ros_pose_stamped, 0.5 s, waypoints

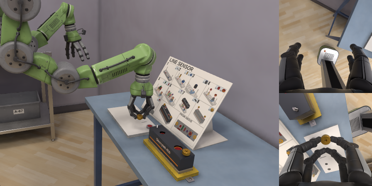R 497 -245 90, 0 1 -100, -92 38 1, 19, tips 18 -17 146, 18 18 146, -18 5 146, -18 -5 146. L 406 337 191, 19 -10 -98, 28 -95 15, 126, tips 18 74 147, 18 -74 147, -18 -74 147, -18 74 147. Base. Camera -14 -1125 598, 46 80 -38, 88 -47 6
right_pose: {position: {x: 0.4967, y: -0.2451, z: 0.0902}, orientation: {x: -0.555, y: 0.832, z: 0.004, w: 0.000}}
right_gripper: {position: 0.0189}
right_thumb: {thumb_x: 0.0181, thumb_y: -0.0166, thumb_z: 0.1456}
right_index: {index_x: 0.0184, index_y: 0.0182, index_z: 0.1456}
right_middle: {middle_x: -0.0184, middle_y: 0.0049, middle_z: 0.1462}
right_ring: {ring_x: -0.0184, ring_y: -0.0045, ring_z: 0.1457}
left_pose: {position: {x: 0.4065, y: 0.3372, z: 0.1914}, orientation: {x: 0.983, y: 0.149, z: 0.087, w: 0.064}}
left_gripper: {position: 0.1261}
left_thumb: {thumb_x: 0.0184, thumb_y: 0.0740, thumb_z: 0.1466}
left_index: {index_x: 0.0184, index_y: -0.0741, index_z: 0.1465}
left_middle: {middle_x: -0.0184, middle_y: -0.0741, middle_z: 0.1465}
left_ring: {ring_x: -0.0184, ring_y: 0.0741, ring_z: 0.1465}
base: {forward: 0.0000, left: 0.0000, turn_left: 0.000}

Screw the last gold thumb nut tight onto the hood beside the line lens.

right_pose: {position: {x: 0.5191, y: -0.3302, z: 0.1172}, orientation: {x: -0.701, y: 0.713, z: 0.000, w: 0.000}}
right_gripper: {position: 0.0042}
right_thumb: {thumb_x: 0.0181, thumb_y: 0.0053, thumb_z: 0.1347}
right_index: {index_x: 0.0184, index_y: -0.0141, index_z: 0.1291}
right_middle: {middle_x: -0.0184, middle_y: -0.0286, middle_z: 0.1235}
right_ring: {ring_x: -0.0184, ring_y: 0.0281, ring_z: 0.1241}
left_pose: {position: {x: 0.4064, y: 0.3373, z: 0.1913}, orientation: {x: 0.983, y: 0.149, z: 0.087, w: 0.064}}
base: {forward: 0.0000, left: -0.0001, turn_left: 0.000}
